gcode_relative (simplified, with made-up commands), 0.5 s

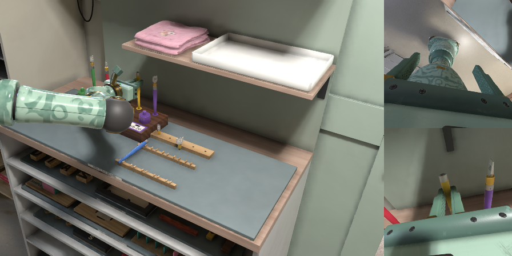R 612 -475 1021, 90 -42 -9, -42 -91 0, 12. L 349 -2 1213, 0 0 -100, 0 -100 0, 110. Base. Camera -634 -789 1609, 85 7 -52, 11 -99 5

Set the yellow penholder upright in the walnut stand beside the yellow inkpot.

T1 G91 G1 X0.4 Y0.4 Z-4.9 A0.0 B0.0 C0.0 S0.5
